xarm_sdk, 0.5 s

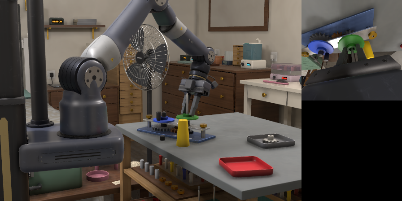R 476 182 95, -36 -21 -91, 50 -87 0, 28. Base. Camera -139 -1289 389, 30 94 -16, 95 -30 -1
arm.set_servo_cartesian([475.7, 181.6, 95.3, -179.8, 24.7, 30.1])
arm.set_gripper_position(220)
base.move(0.0, 0.0, 0.0)

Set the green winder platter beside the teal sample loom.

arm.set_servo_cartesian([475.7, 179.0, 195.5, -179.8, 24.8, 30.1])
arm.set_gripper_position(1)
